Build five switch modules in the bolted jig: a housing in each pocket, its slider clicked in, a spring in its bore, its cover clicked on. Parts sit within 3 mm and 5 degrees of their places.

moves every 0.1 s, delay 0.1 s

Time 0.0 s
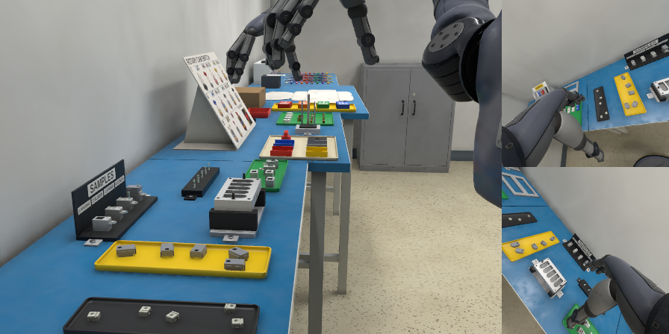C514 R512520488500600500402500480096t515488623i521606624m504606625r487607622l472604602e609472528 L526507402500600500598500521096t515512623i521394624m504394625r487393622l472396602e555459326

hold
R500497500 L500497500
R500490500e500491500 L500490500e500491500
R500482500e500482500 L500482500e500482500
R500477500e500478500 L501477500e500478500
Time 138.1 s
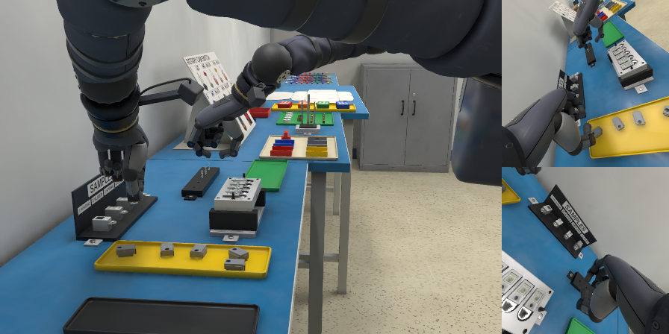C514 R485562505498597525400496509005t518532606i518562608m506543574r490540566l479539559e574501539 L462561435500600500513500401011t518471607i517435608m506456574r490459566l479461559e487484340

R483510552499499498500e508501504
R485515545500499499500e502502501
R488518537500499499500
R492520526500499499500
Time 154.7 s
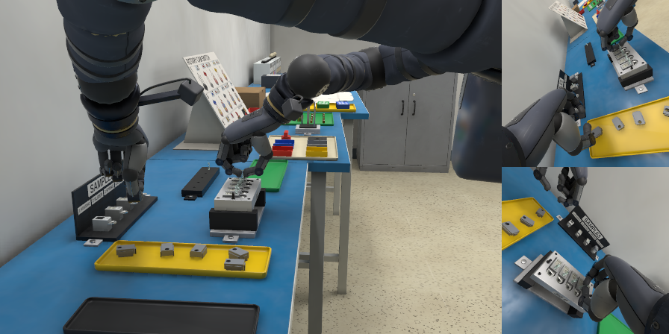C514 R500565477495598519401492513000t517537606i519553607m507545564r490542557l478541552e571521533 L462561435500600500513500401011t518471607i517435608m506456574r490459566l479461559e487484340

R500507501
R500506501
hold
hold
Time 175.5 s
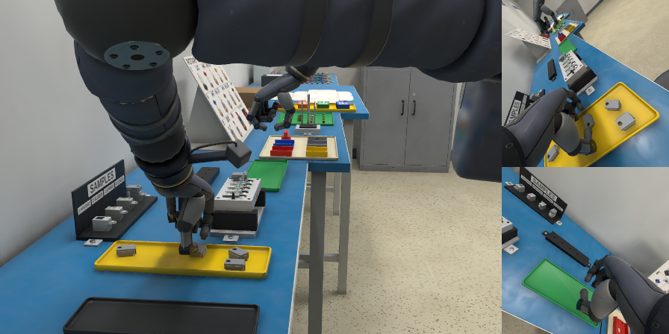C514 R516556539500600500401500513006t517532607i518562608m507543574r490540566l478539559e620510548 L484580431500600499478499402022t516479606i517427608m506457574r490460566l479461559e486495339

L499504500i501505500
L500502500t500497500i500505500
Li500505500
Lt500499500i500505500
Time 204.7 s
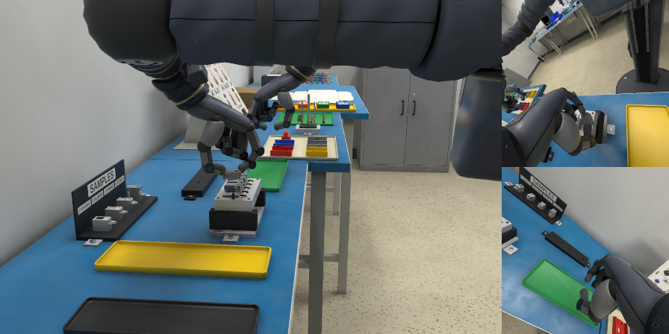C514 R516557539500600500401500513006t517532607i518562608m507543574r490540566l478539559e620511548 L497558454501600497405500470013t517473607i518435609m507455563r490457556l478459551e482498379

L498508512500535501500e510505546
L499511505500524501500
L499509501500511501500
L499506499
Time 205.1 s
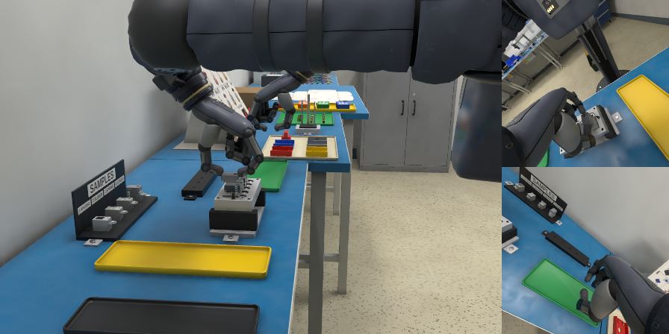C514 R516556540500600500401500513006t517532607i518562608m507543574r490540566l478539559e620510548 L496561459498600497401499515013t517473607i518435609m507455563r490457556l478459551e485500392

hold
L500500500
hold
hold
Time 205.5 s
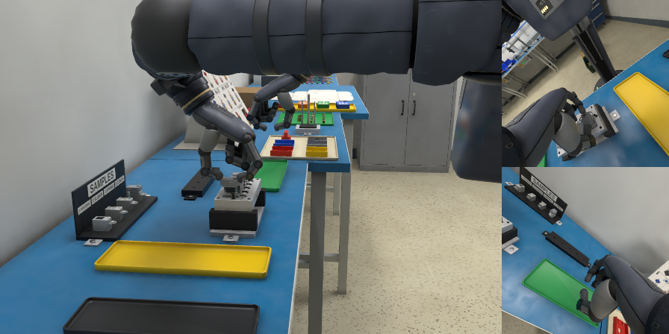C514 R516556539500600500401500513006t517532607i518562608m507543574r490540566l478539559e620510548 L496562459498600497401499515013t517473607i518435609m507455563r490457556l478459551e485501393

L500500500499499500500
L501501500499497500500
L501502501500497500500
L501503500
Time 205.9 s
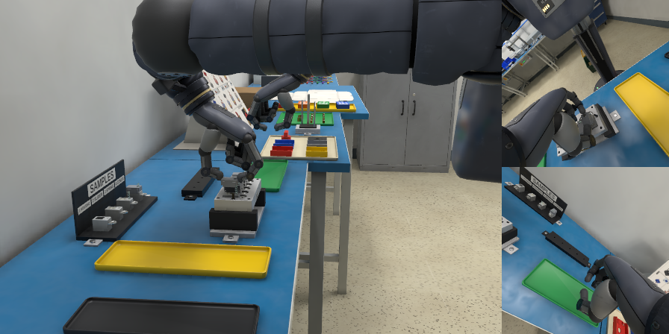C514 R516556539500600500401500513006t517532607i518562608m507543574r490540566l478539559e620510548 L496562459498600496401499513013t517473607i518435609m507455563r490457556l478459551e485501392

L500504500
L500506500
L500506500
L500506500
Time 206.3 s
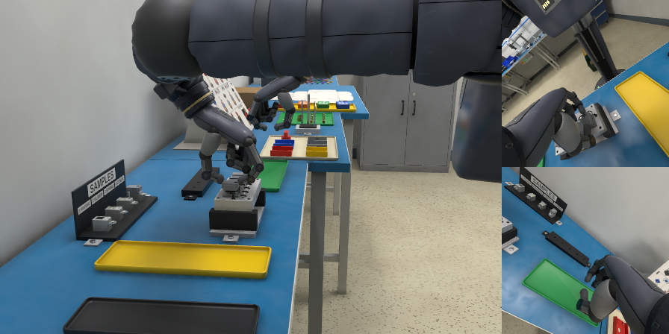C514 R516556539500600500401500513006t517532607i518562608m507543574r490540566l478539559e620510548 L496564459498600496401499512013t517473607i518435609m507455563r490457556l478459551e485502392

L500505500
L501503500
hold
hold
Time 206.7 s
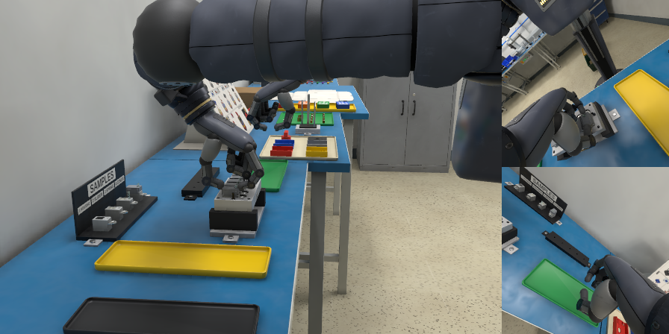C514 R516556539500600500401500513006t517532607i518562608m507543574r490540566l478539559e620510548 L497566459498600496401499512013t518473607i518435609m507455563r490457556l478459551e485503393

L500500500
Ri500501500
Rt510505502i499506505m499500502r500500501
Rt532520500i497532510m498508528r500499513l501499503
Rt545537490i503559504m496548551r497523546l497506527
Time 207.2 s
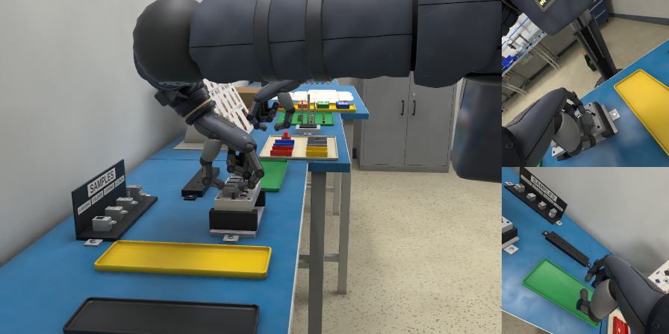C514 R516556539500600500401500513006t523534608i517566611m506543575r490540567l478539560e620510548 L497566459498600496401499512013t518473607i518435609m507455563r490457556l478459551e485503393

Rt538551476i508570486m498594536r492573549l488538544
Rt513554467i508550480m500597504r492603516l477572529
Rt494539474i507523484m502563481r495584486l483576500
Rt491521484m501522485l494545487
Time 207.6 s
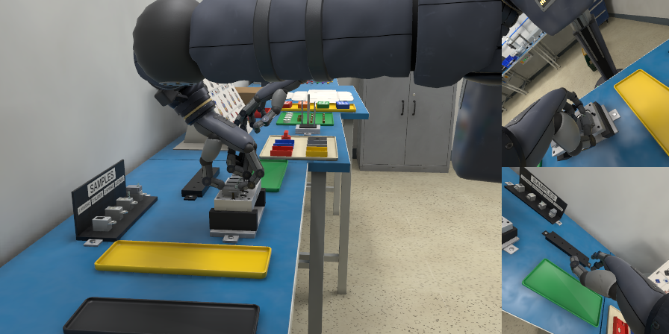C514 R516556539500600500401500513032t569591582i523640602m504637616r482622614l460589605e620510548 L497566459498600496401499512013t518473607i518435609m507455563r490457556l478459551e485503393

Rt494504498i500492507m500499501r500509492l501513491
Rt497488508i492465524m499463517r501486510l501499501
Rt489473514i490432528m500415505r504433520l505470513
Rt478460511i494420517m502406469r507403489l514433500
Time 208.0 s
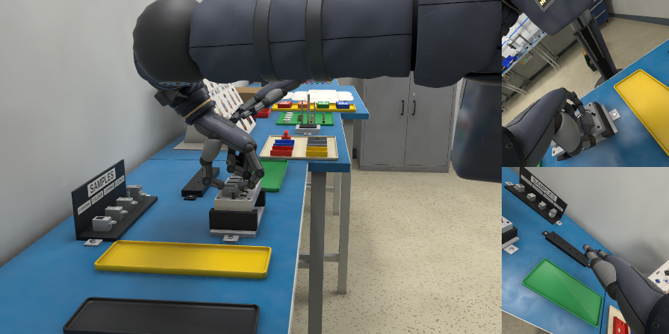C514 R516556539500600500401500513012t558597580i520622616m504626621r483634606l460615592e620510548 L497566459498600496401499512013t518473607i518435609m507455563r490457556l478459551e485503393

Rt467454498i499439503m503436451r507418456l516429473
Rt474468495i502467496m502477461r504461449l509454459
Rt483480494i501490498l505486470
Rt494494498m500499495l504499487
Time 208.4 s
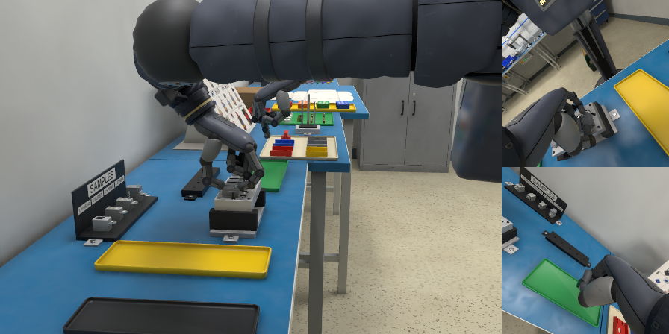C514 R516556539500600500401500513000t527548583i517552626m506544577r490541571l475539568e620510548 L497566459498600496401499512013t518473607i518435609m507455563r490457556l478459551e485503393

Rt498498498i500497499r500500498l502500495 Lt500494497i501508496
R498499494t498498499l501500496 Lt500498499i500503499
R496498486500500501500 L500500500500499500500t500501500i500499500
R494497477500500502500i500499500 Lt500502500i500498500
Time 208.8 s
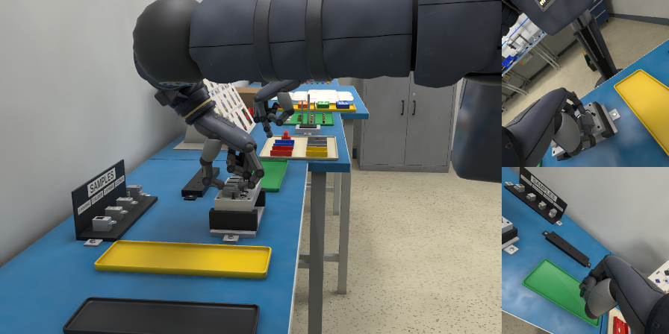C514 R516556538500600500401500513000t522545581i517549625m506543574r490541567l478539560e619510548 L497566459498600496401499512013t518473607i518435609m507455563r490457556l478459551e485503393

R492498469500500503500 L500500500500500500500t499504501i500496500
R489498459500500504500 L500497500t499505500i499494500m500500501
R487498451499500504500 L500493500t499505499i499493499m500501505r500501502l501502503
R486499448499500504500 L500488499m500500506r500502506l501502505
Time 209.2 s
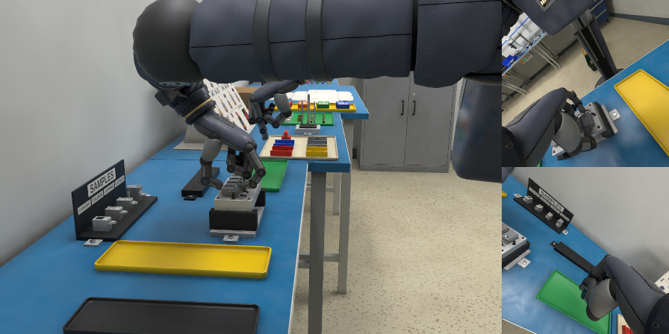C514 R512555522495600499401495514000t521544581i517547624m506543574r490541567l478539559e612513548 L497565460498600496401499511020t517477607i517430609m507455564r490457556l478459551e485503393

R485499448500500505500e469510496 L500484499500499500500m500500506r500502504l500501504
R485500449500500505500 L499483497500490500500t498508504i498491504m499500506r500502506l500501503e495489489
R486500450499500504500 L497484494500479500500t498512512i498484516r500501505e493487474
R488500454499500504500 L492488486501467499500t499516517i499486517m500501504l500500502e490490455
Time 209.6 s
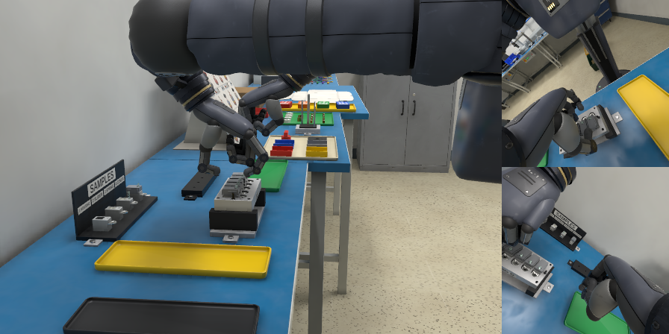C514 R505555500488599499402488514000t521544581i517547624m506543574r490541567l478539559e598518545 L496558459498600496400498501029t516483609i516422610m506456572r490460562l478461556e484498387

R490500460500500503500 L488494477501459499500l501500502e490494442
R492504470500500503500 L485498471501456500500t503508507i501497503r500500501e494495434
R494509479 L485499469501456500500t501502502r500500501l501500502e501491431
R498513489 L485500469501455500500t501501501i500498500
